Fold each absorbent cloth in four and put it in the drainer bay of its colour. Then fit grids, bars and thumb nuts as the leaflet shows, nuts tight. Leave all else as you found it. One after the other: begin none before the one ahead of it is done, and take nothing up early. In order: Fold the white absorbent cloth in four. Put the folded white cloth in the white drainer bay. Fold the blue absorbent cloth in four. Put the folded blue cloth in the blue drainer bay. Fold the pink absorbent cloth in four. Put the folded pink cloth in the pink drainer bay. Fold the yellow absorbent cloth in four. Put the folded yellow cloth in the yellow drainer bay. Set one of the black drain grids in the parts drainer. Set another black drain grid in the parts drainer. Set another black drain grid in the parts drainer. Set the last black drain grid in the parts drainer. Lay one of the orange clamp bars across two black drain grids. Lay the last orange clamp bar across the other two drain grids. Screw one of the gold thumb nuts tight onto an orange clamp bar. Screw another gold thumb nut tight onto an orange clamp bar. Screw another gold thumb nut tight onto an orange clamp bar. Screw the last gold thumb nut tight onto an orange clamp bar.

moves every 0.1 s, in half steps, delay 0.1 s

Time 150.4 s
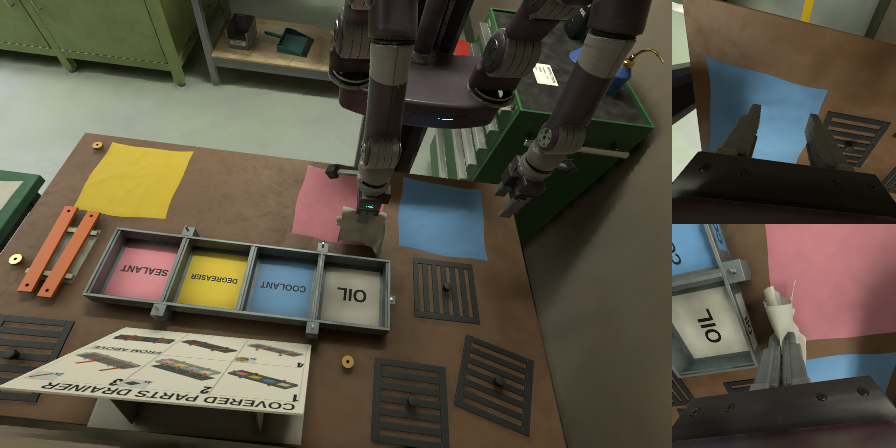C557 R532676365500600500510500600006e528559403 L622670375499600500491500400056e620550406

R496506460
R496506460
R496506464
R497506466
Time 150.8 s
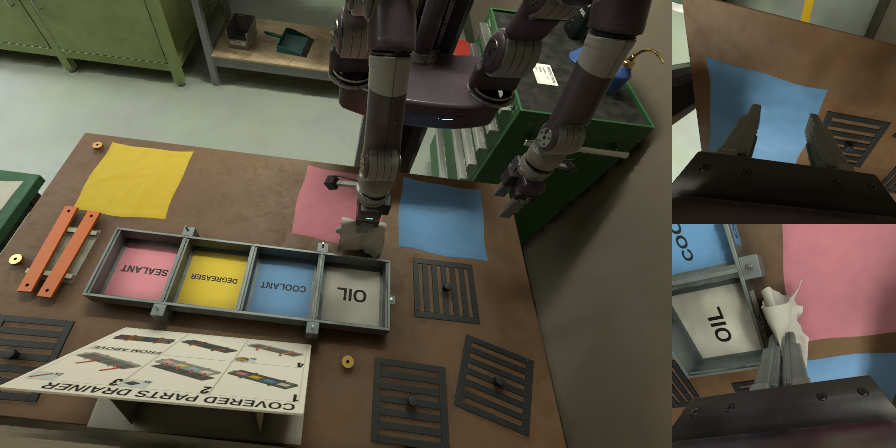C557 R531677357500600500510500600006e528564398 L622670375499600500491500400056e620550406

R497508466
R497510466
R497512470
R497512470
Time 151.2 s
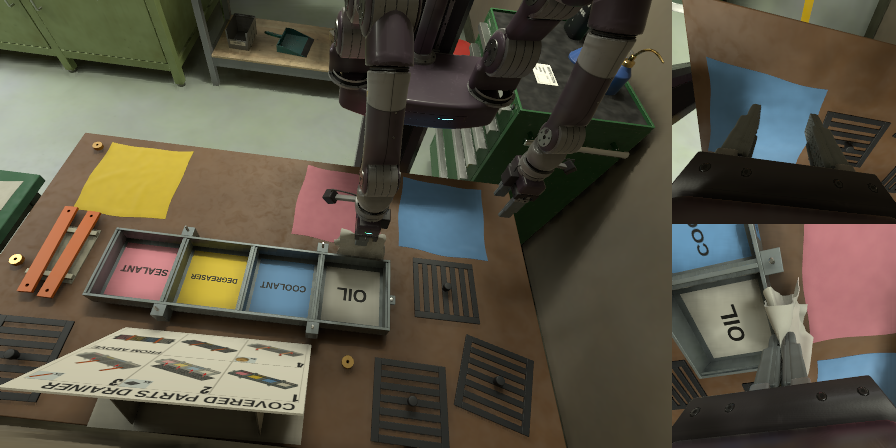C557 R531680349500600500510500600006e528569394 L622670375499600500491500400056e620550406

R495512472
R495514472
R497516474
R497518474
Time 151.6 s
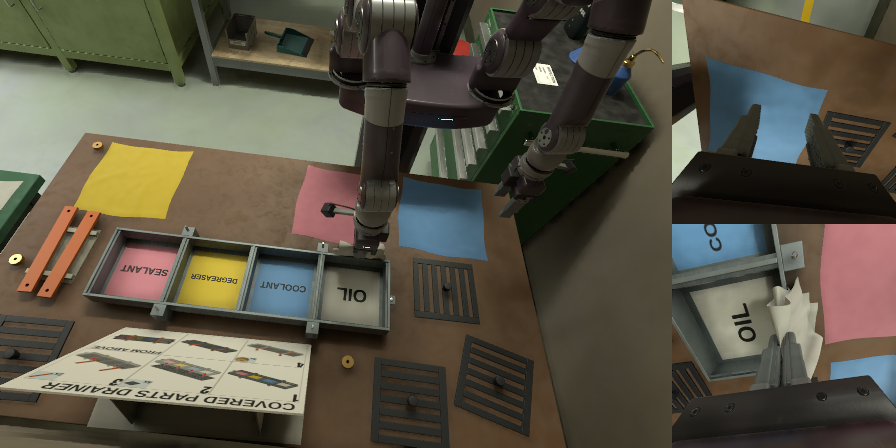C557 R530683343500600501510499600006e527574390 L622670375499600500491500400056e620549406

R496520476
R496524476
R498524478
R498522478
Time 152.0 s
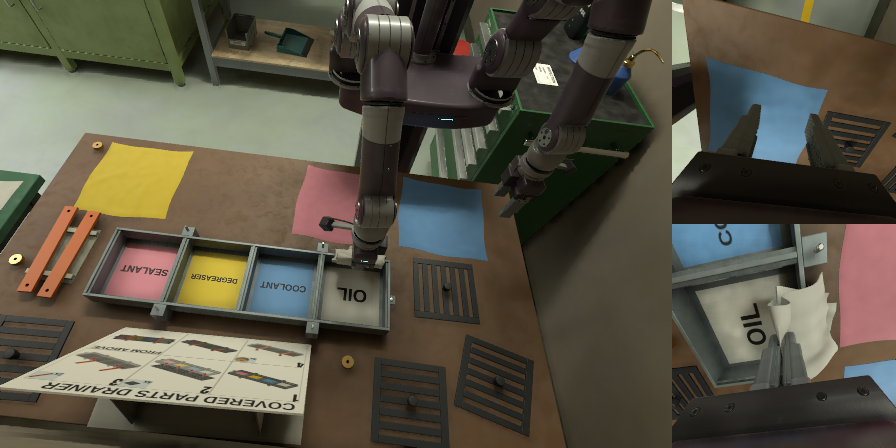C557 R530688338500600501510499600006e527581386 L622670375499600500491500400056e620549406

R496520480
R496520480
R498520480
R498520480
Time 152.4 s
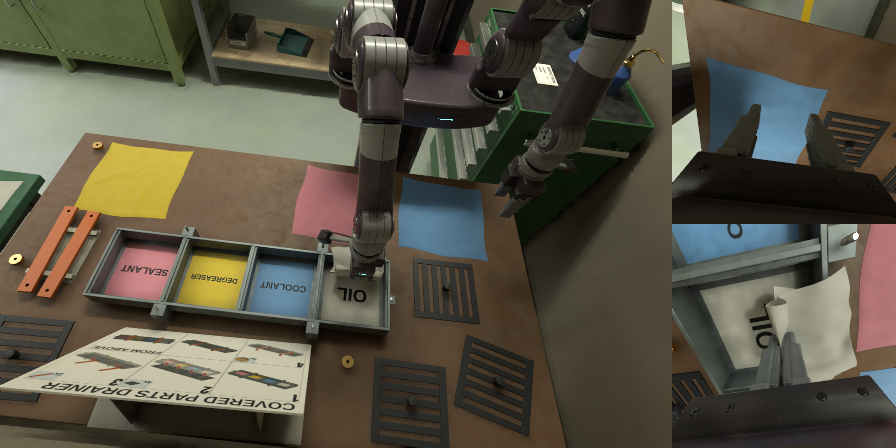C557 R529692333500600500510500600006e527588383 L622670375499600500491500400056e620549406

R498518482
R496514482
R496512484
R499510486
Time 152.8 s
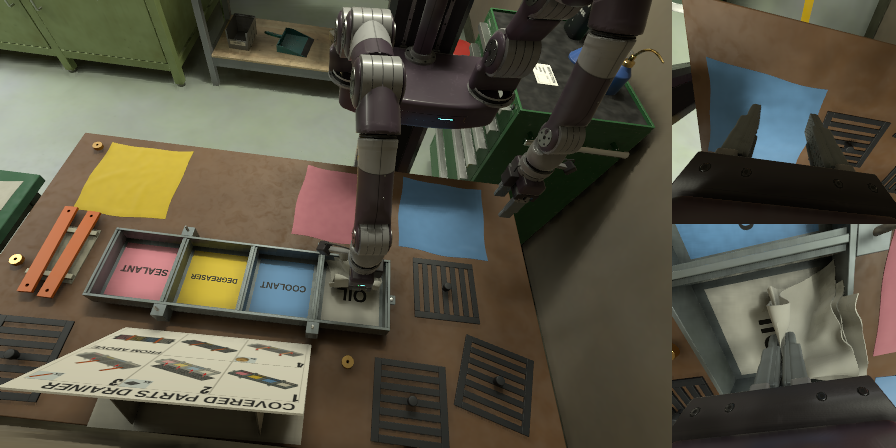C557 R529696329500600500510500600006e526594381 L622670375499600500491500400056e620549406

R499508486
R498506484
R499506486
R499502488
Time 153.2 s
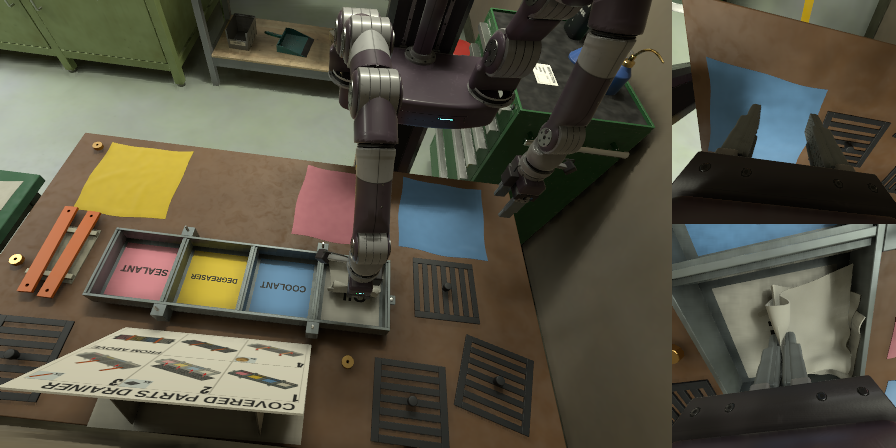C557 R528699325500600500510500600006e526598380 L622670375499600500491500400056e620549406

R497500494
hold
hold
hold
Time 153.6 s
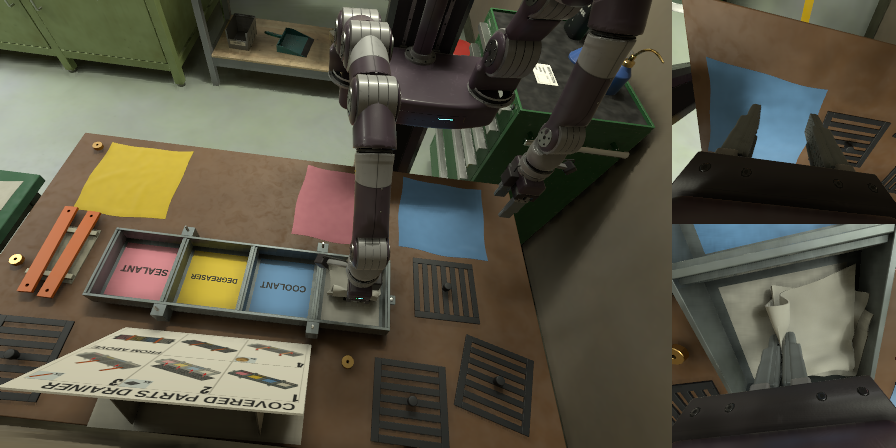C557 R528699324500600500510500600006e526599380 L622670375499600500491500400056e620549406

hold
R500498502
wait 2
R499498494496500500500
R499498488492500501500
R499500486490500501500
R499500488490500501503
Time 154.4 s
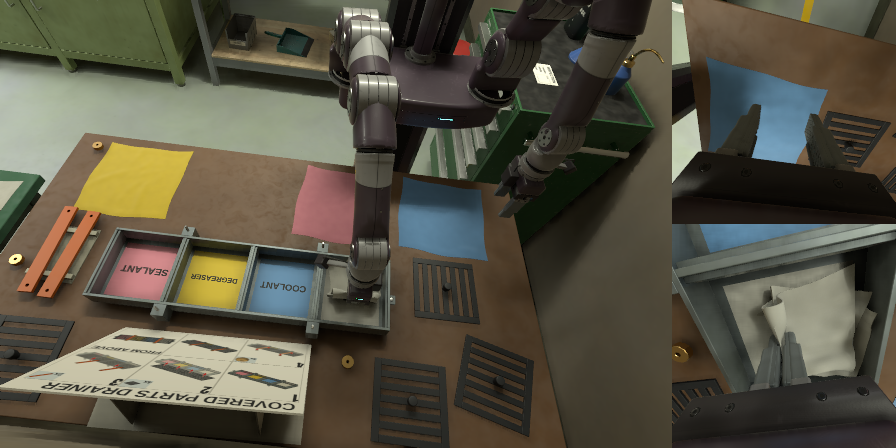C557 R528699322500600497510503599006e526599380 L622670375499600500491500400056e620549406

R497498492
R497496494498500500510
R498498496
R500498496
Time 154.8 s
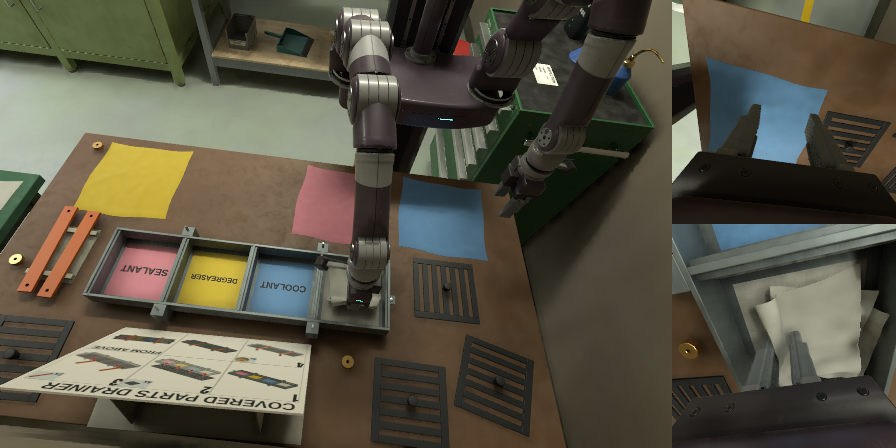C557 R528699320499600493510507599019e526600380 L622670375499600500491500400056e620549406

R499498492496500500500
R499498488492500501500
R498498484492500501500
R498496484492500501500
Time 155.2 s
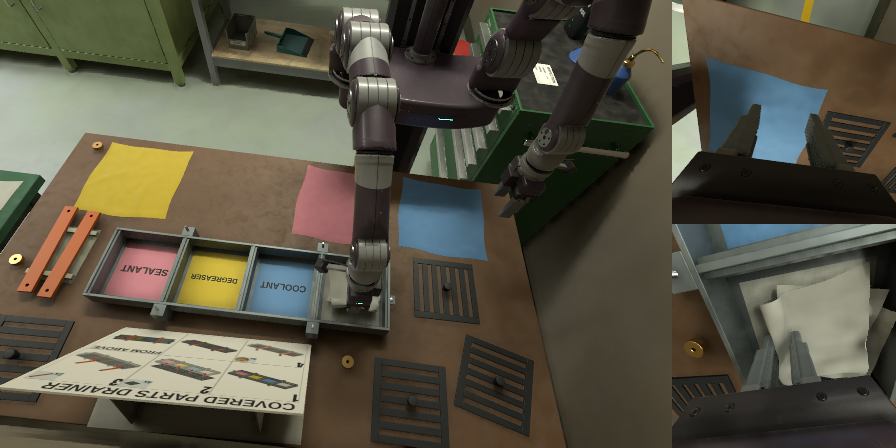C557 R528699318499600490510510599019e526601379 L622670375499600500491500400056e620549406

R497496486492500501500
R497496490492500501500
R500492496494500501500
R500486500496500500504
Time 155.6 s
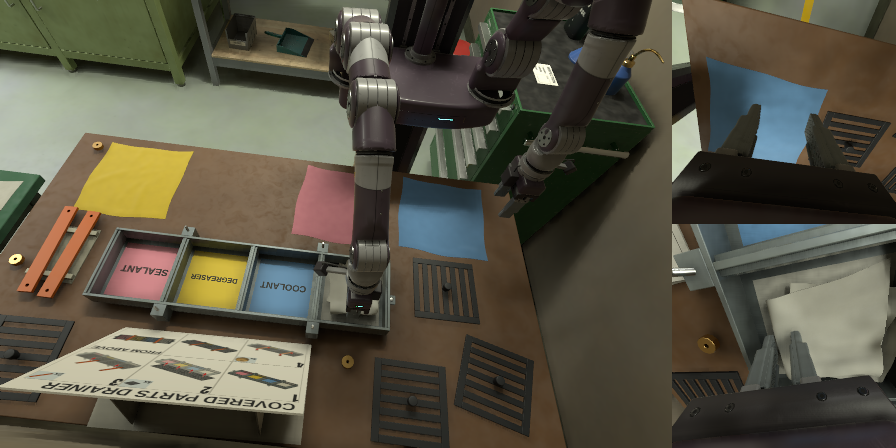C557 R527699314499599485509515598019e526600380 L622670375499600500491500400056e620549406

R500478502
R500474502
R500470502
R498468502502500500510
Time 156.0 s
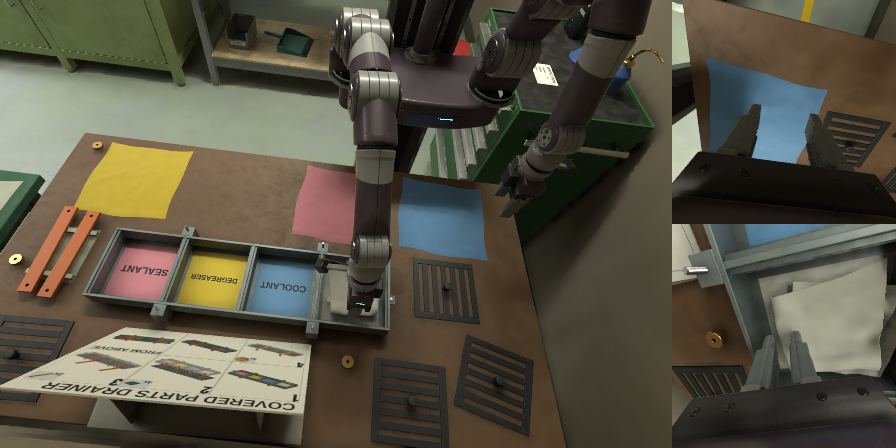C557 R527695314498599484509516598023e526596380 L622670375499600500491500400056e620549406

R499466508
R501464514500500500509
R502462522
R503464528502500500509
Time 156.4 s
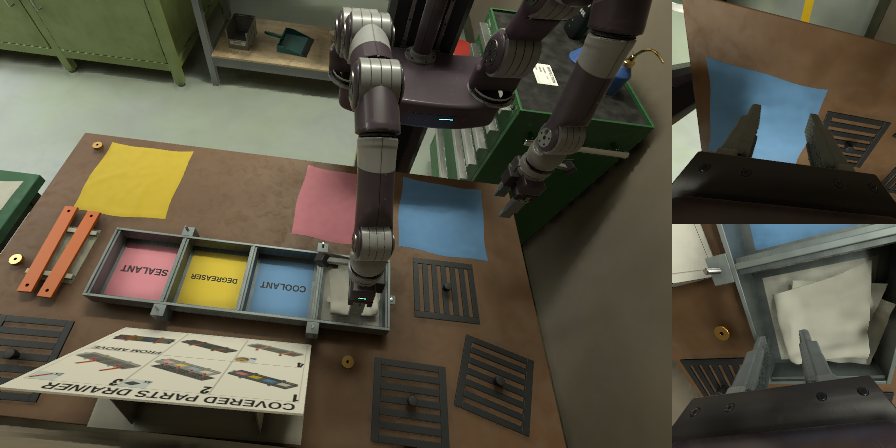C557 R528688316498599484509516598038e526589382 L622670375499600500491500400056e620549406

R508470537510500499500
R515476547518500498510
R522480556522500498500
R526484560522500498500
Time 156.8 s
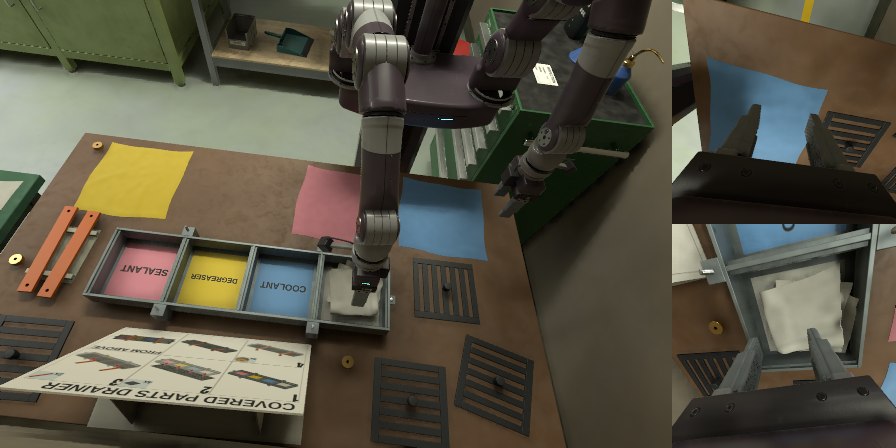C557 R530682324499600492510508599057e528582385 L622670375499600500491500400056e620550406

R518492542514500499500
R508496519
hold
hold
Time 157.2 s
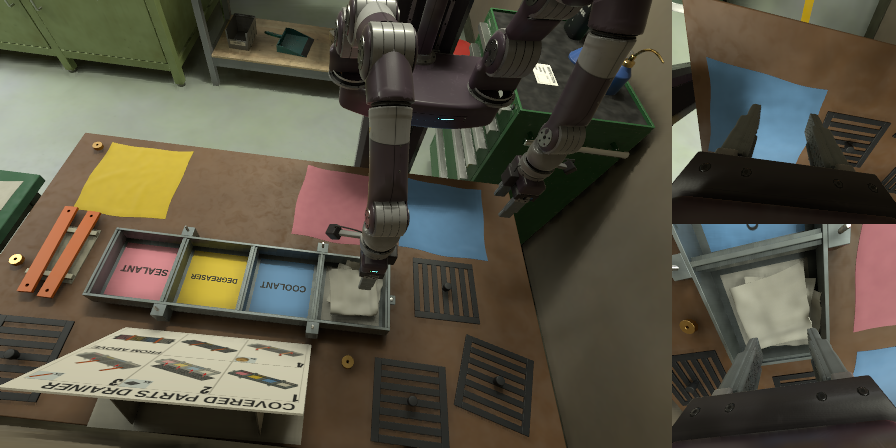C557 R533680330500600500510500600057e529580386 L622670375499600500491500400056e620549406

R520502534 L497510508500502500504
R541502566500502500500 L496520517
R550500581500504500500 L496526522500502500500
R548502580500504498504 L496526521500502500500
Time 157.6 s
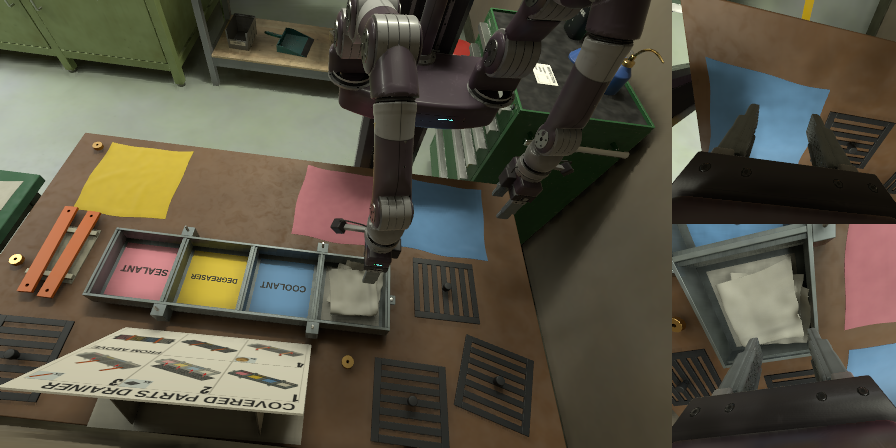C557 R538681339500600500511500599057e533574391 L621673377499600500490500400060e620551405

R546506576 L496526517500504500500
R545510572502502500500 L493526515
R545510570502502500500 L495526515500504498503
R545512568 L495526513
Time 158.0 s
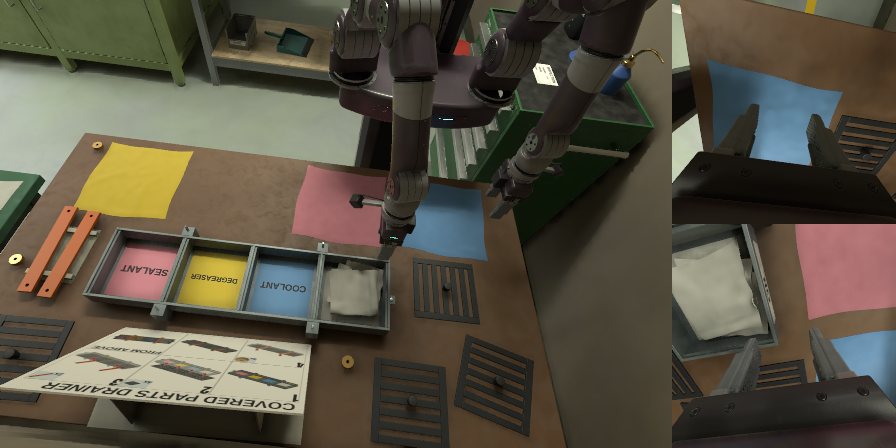C557 R548683354500600500513500599061e539569396 L621679380499600500488500401060e620555401

R543512564500502498500 L495526513498502500497
R540512562502504500500 L495526513498502500497
R540512560502504500500 L497524510500504500500
R540516558 L497524506
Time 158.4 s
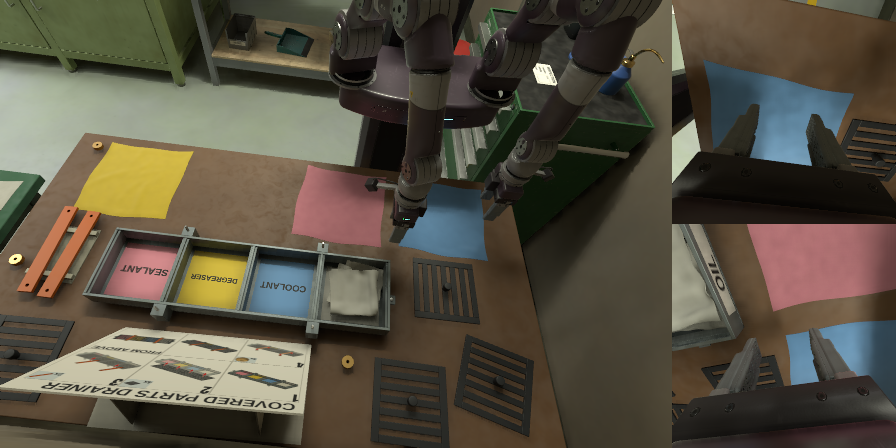C557 R556685367499600500515500599061e545567401 L620685383500600500486500401060e619560397

R540518556 L496526504
R542522556e519504506 L496528504e497528490
R544528558e541512510 L496530504e496528484
R544532558 L497530506e497528474
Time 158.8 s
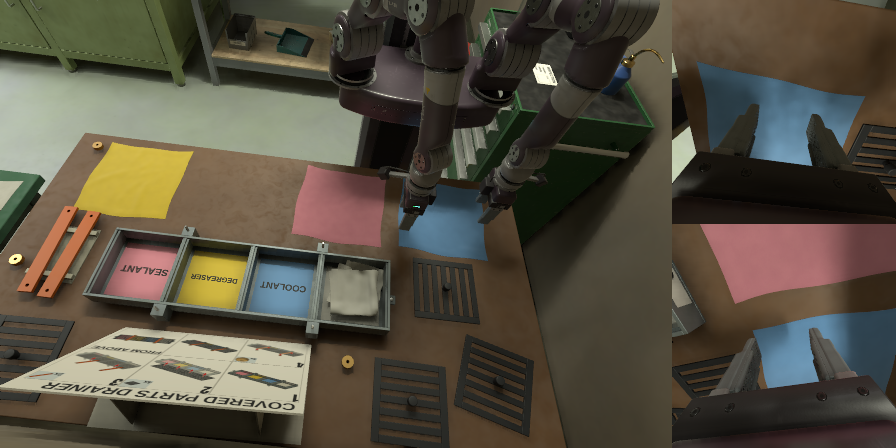C557 R565690379500600500515500599061e553568404 L619691383500600500485500401060e619565394

R541534552500500498500 L497528506e497526470
R535536547 L496528504e498526476
R526532534 L496524502e498524482
R517528524 L498520502e498522484
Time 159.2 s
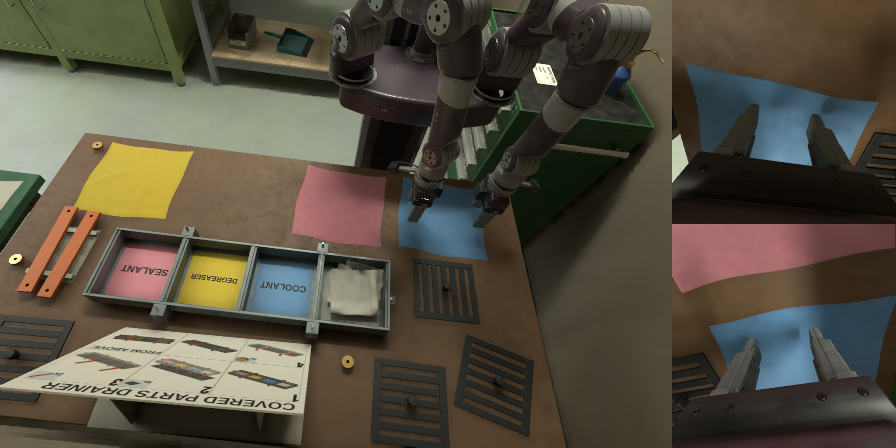C557 R573697389500600500515500599061e561573406 L619698384500600501485501401060e618571389

R507520513 L498516502e499518486
R503516506 L498514502e499516488
R500514502 L498512500
R498512500 L498510500
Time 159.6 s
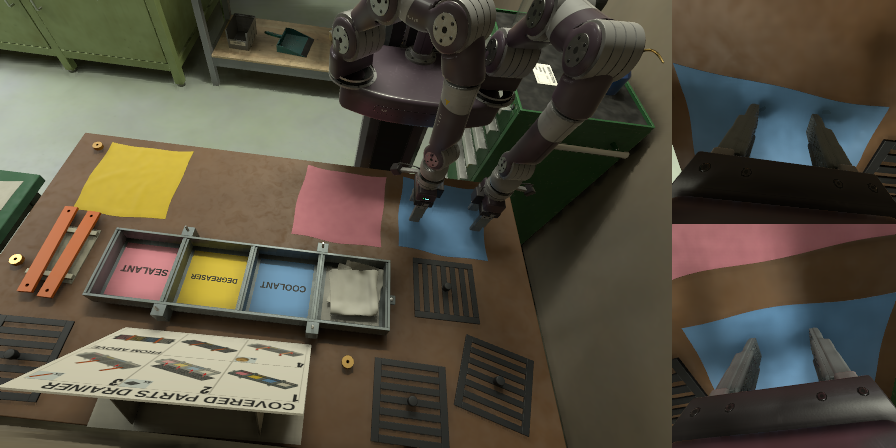C557 R575702391500600500515500599061e563577405 L619702384500600500485500401060e618574386

R498508500 L498510502
R498506502 L498506502
L500502502
hold
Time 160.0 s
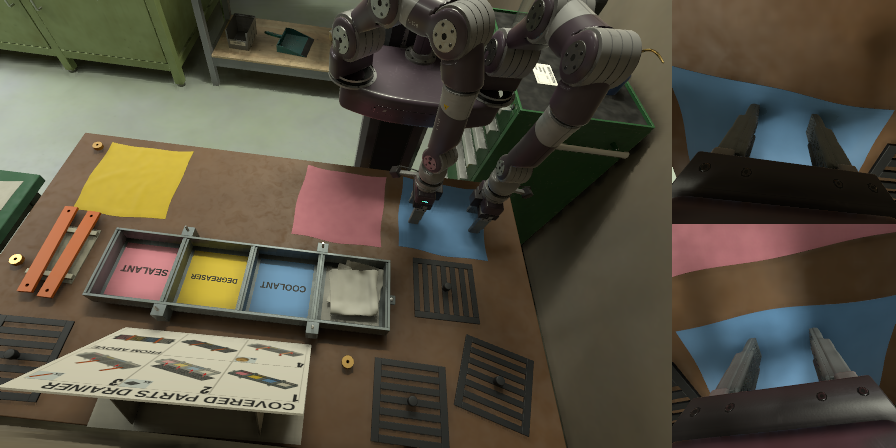C557 R574703391500600500515500599060e564578405 L619703384500600500485500401060e618576385

R498502500500500500497
hold
hold
hold
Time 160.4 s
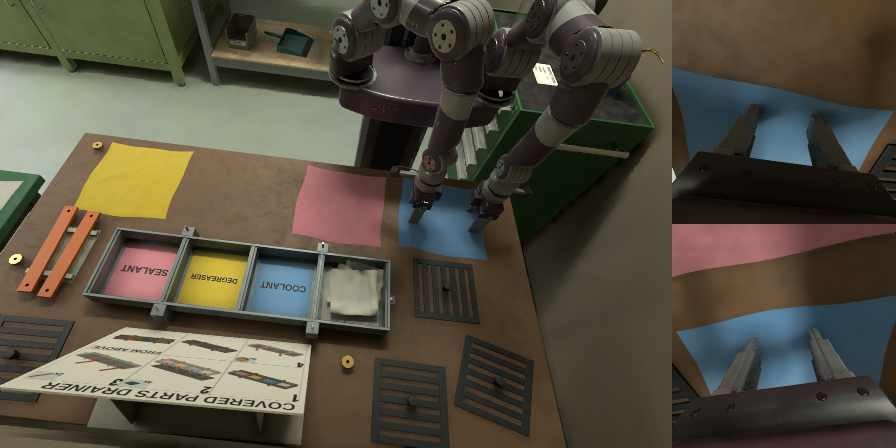C557 R574703391500600500515500599058e563578405 L619703384500600500485500401060e618576385

L498502502
R500502502500500500494 L498502502500500500490
L500502502500500500490
hold
hold
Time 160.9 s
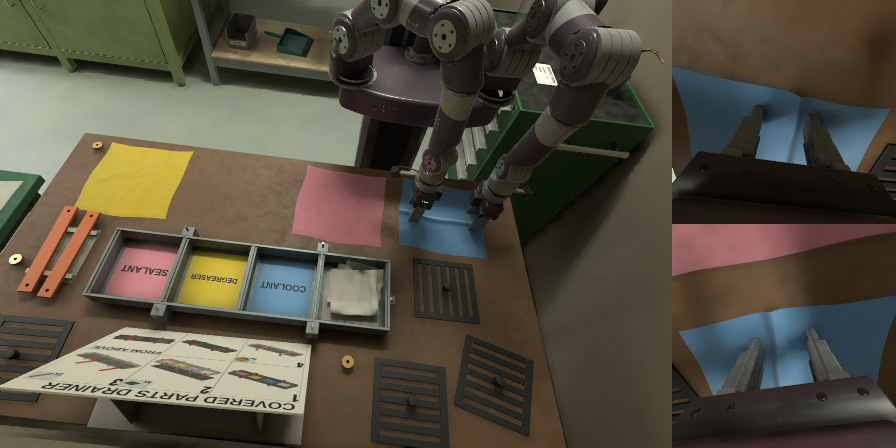C557 R574703391500600501515499599052e564578405 L619703384500600500485500401050e618576385

hold
R498502500498500500492 L498502502500500500494
hold
hold
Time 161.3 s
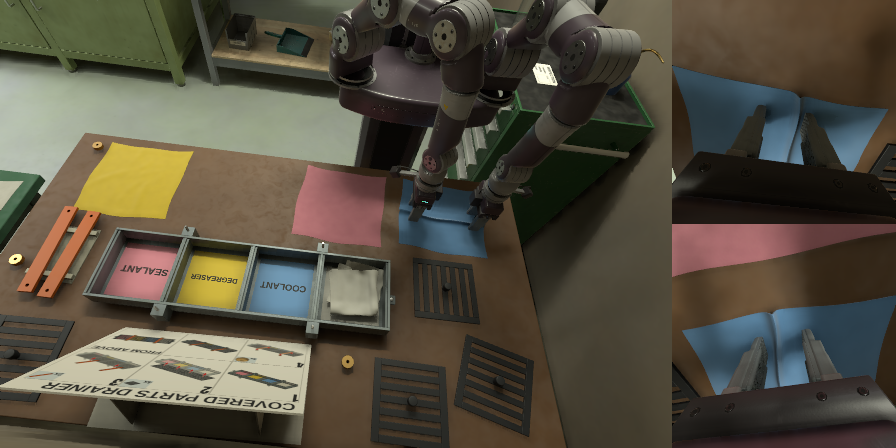C557 R574703391500600500515500599044e564578405 L619703384500600500485500401044e618576385

hold
hold
hold
R498502502500500500492 L500502502500500500492
hold
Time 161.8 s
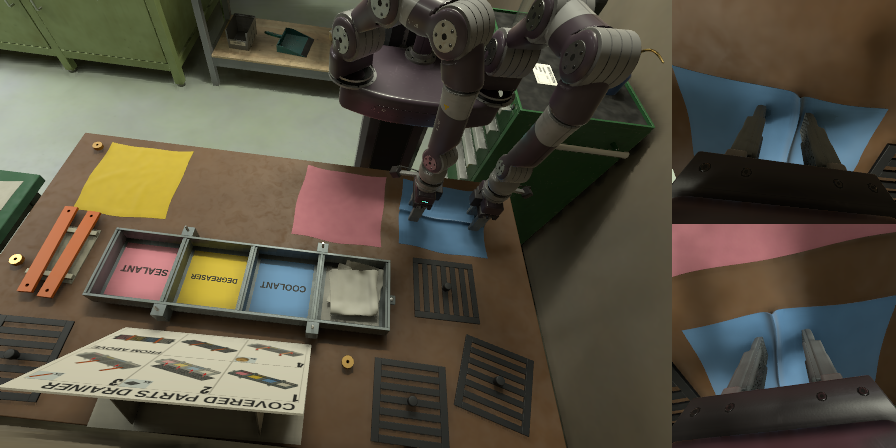C557 R574703391500600500515500599044e564578405 L619703384500600500485500401044e618576385

hold
hold
R498502500500500500493 L498502502500500500492
hold
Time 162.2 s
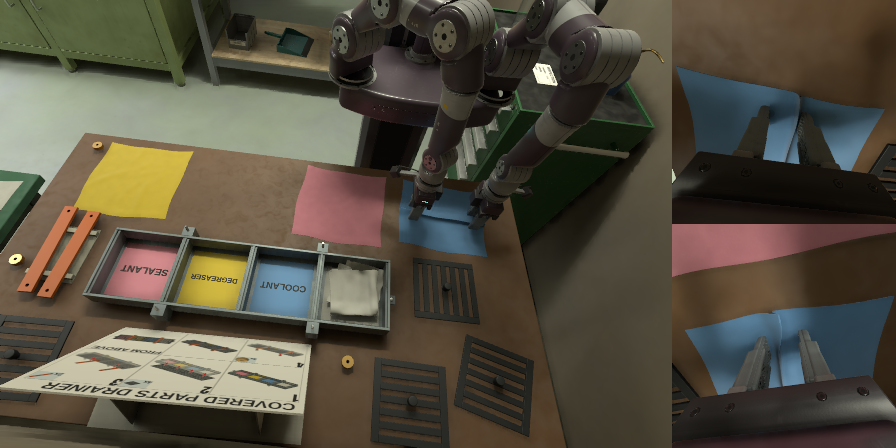C557 R574703391500600500515500599029e564578405 L619703384500600500485500401029e618576385

hold
hold
R498504502498500500492 L498504502500500500493
hold
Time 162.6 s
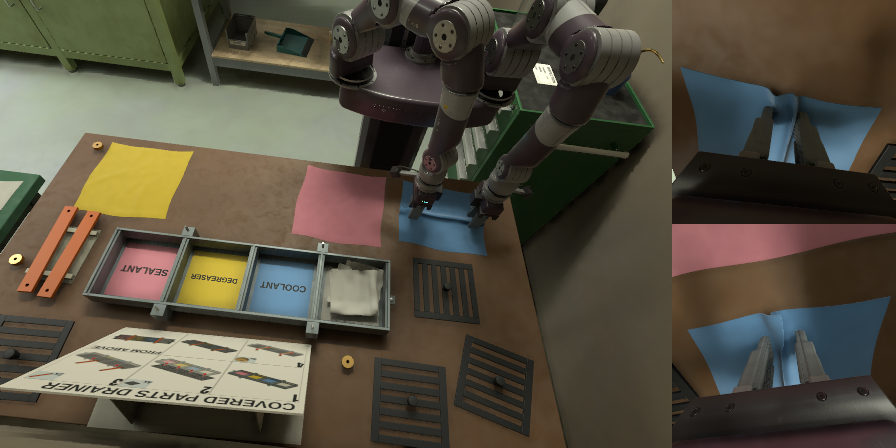C557 R574703391500600500515500599022e564578405 L619703384500600500485500401022e618576385

R498504502500500500492 L500504502500500500492
hold
hold
R500504500500500500494 L500504502500500500494
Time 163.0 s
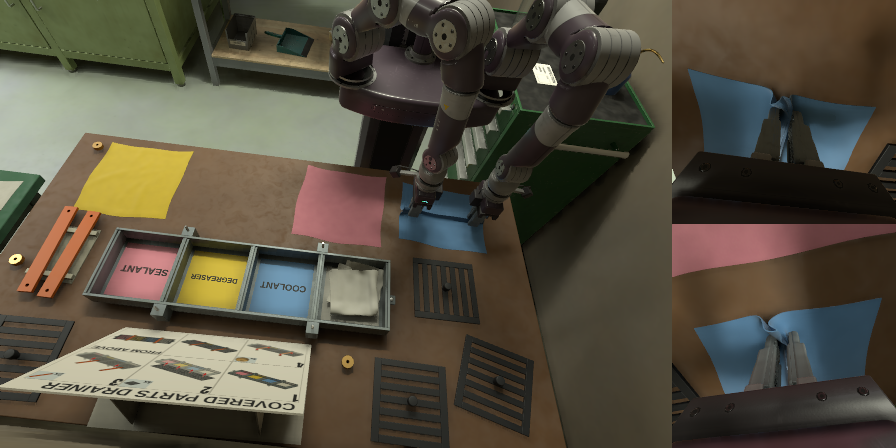C557 R574703391500600500515500599014e564578405 L619703384500600500485500401014e618576385

hold
R498504500
hold
R498504500500500498495 L498504502500500500495
